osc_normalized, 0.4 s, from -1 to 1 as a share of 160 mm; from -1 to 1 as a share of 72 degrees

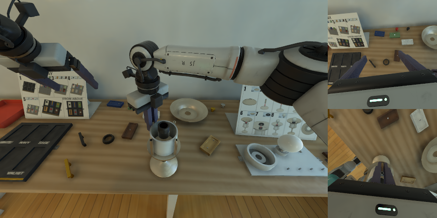R 466 45 200, 0 0 -100, 72 -70 0, 10. L 533 312 342, 57 6 -82, 10 -99 0, 120. Base. Head 0 39. Camera 156 0 541, 78 0 -63, 0 -100 0

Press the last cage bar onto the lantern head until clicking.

[0.000, 0.000, -0.065, 0.000, 0.000, 0.000, 1.00, 0.000, 0.000, 0.000, 0.000, 0.000, 0.000, -0.88, 0.000, 0.000, 0.000, 0.000, 0.000]
